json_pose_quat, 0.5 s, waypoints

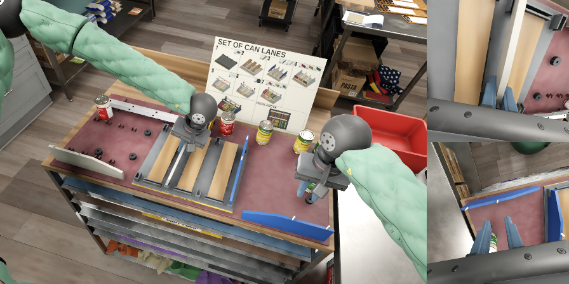R 619 -362 195, 0 0 -100, -23 97 0, 26. L 661 37 67, -6 27 -96, -22 94 28, 8. Camera 190 -282 756, 60 27 -75, 48 -87 7
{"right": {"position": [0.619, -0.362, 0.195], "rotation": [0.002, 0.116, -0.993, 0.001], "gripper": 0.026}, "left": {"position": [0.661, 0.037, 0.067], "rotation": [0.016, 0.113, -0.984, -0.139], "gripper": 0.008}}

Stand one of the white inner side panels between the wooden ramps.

{"right": {"position": [0.619, -0.361, 0.195], "rotation": [0.003, 0.116, -0.993, 0.002]}, "left": {"position": [0.660, 0.038, 0.062], "rotation": [0.016, 0.114, -0.990, -0.085], "gripper": 0.000}}
